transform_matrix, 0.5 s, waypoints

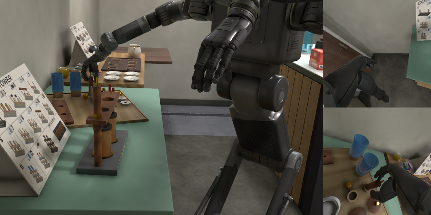R 126 -796 90, 0 0 -100, 21 -98 0, 38, tips 15 20 124, 23 74 126, 7 74 125, -10 40 66, -21 39 59. L 510 199 345, 0 0 -100, -100 0 0, 96, tips 15 12 123, 21 -106 124, 4 -106 125, -13 -107 122, -28 -104 102. Base. Camera 1139 632 528, -70 -65 -31, -69 72 4
right matrix: 0.978 0.209 0.005 0.126 0.209 -0.978 0.000 -0.796 0.005 0.001 -1.000 0.090; gripper: 0.038; thumb: 0.015 0.020 0.124; index: 0.023 0.074 0.126; middle: 0.007 0.074 0.125; ring: -0.010 0.040 0.066; little: -0.021 0.039 0.059
left matrix: 0.001 -1.000 0.002 0.510 -1.000 -0.001 0.000 0.199 0.000 -0.002 -1.000 0.345; gripper: 0.096; thumb: 0.015 0.012 0.123; index: 0.021 -0.106 0.124; middle: 0.004 -0.106 0.125; ring: -0.013 -0.107 0.122; little: -0.028 -0.104 0.102
base: 0.000 0.000 0.000

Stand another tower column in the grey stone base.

right matrix: 0.978 0.210 0.005 0.126 0.210 -0.978 0.001 -0.796 0.005 0.000 -1.000 0.090; gripper: 0.023; thumb: 0.015 0.028 0.124; index: 0.024 0.065 0.125; middle: 0.007 0.066 0.125
left matrix: 0.001 -1.000 0.001 0.510 -1.000 -0.001 0.000 0.199 0.000 -0.001 -1.000 0.345
